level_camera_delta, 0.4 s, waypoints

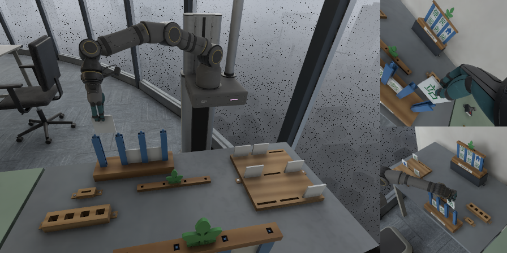R -293 364 574, -2 100 0, 20 1 -98, 1, tips 13 32 105, 17 46 105, 3 45 106. Base. Camera 625, 1 57 82, 100 -2 0

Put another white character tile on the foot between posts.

R498607500501497501499t499511496i500493497m501495497 B500500500
